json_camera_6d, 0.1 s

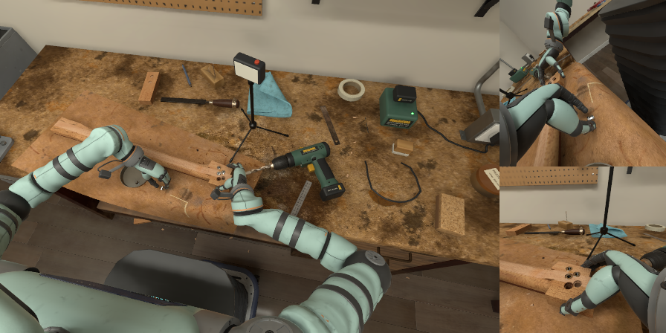R -79 33 799, -61 6 79, 42 -82 39, 67, tips 13 -2 105, 18 78 106, 4 78 106. L -278 61 798, 1 63 78, -99 -11 10, 9, tips 12 -24 105, 13 -55 105, 5 -37 62. Base. Camera 750, -4 -45 -89
{"right": {"position": [-0.079, 0.033, 0.799], "rotation": [-0.672, -0.568, -0.476, 0.421, -0.821, 0.385], "gripper": 0.067, "thumb": [0.013, -0.002, 0.105], "index": [0.018, 0.078, 0.106], "middle": [0.004, 0.078, 0.106]}, "left": {"position": [-0.278, 0.061, 0.798], "rotation": [-0.145, 0.772, -0.618, -0.989, -0.107, 0.098], "gripper": 0.009, "thumb": [0.012, -0.024, 0.105], "index": [0.013, -0.055, 0.105], "middle": [0.005, -0.037, 0.062]}, "base": [0.000, 0.000, 0.000]}

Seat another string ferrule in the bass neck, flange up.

{"right": {"position": [-0.079, 0.033, 0.799], "rotation": [-0.670, -0.571, -0.475, 0.420, -0.819, 0.391], "gripper": 0.052, "thumb": [0.014, 0.024, 0.105], "index": [0.017, 0.060, 0.106], "middle": [0.003, 0.068, 0.106]}, "left": {"position": [-0.281, 0.063, 0.802], "rotation": [-0.111, 0.775, -0.622, -0.994, -0.076, 0.082], "gripper": 0.009, "thumb": [0.012, -0.024, 0.105], "index": [0.013, -0.054, 0.106], "middle": [0.005, -0.036, 0.062]}, "base": [0.000, 0.000, 0.000]}
